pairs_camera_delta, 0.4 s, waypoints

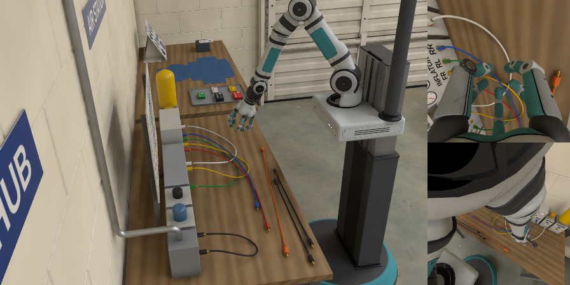R 117 -84 2157, -36 74 57, 46 67 -58, 44, tips 0 -30 147, 29 -9 147, 17 24 147, -17 24 146, -28 -9 147. Base. Camera 1118, -5 -87 -49

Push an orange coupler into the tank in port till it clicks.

position x=+102 y=+31 z=-28 rotation rx=-4.9 ry=+28.6 rz=-0.8 grip=+1 thumb thumb_x=+0 thumb_y=+0 thumb_z=+0 index index_x=+0 index_y=+0 index_z=+0 middle middle_x=+0 middle_y=+1 middle_z=+0 ring ring_x=+0 ring_y=+0 ring_z=+0 little little_x=+0 little_y=+0 little_z=+0 | base forward=+0 left=+0 turn_left=+0.0
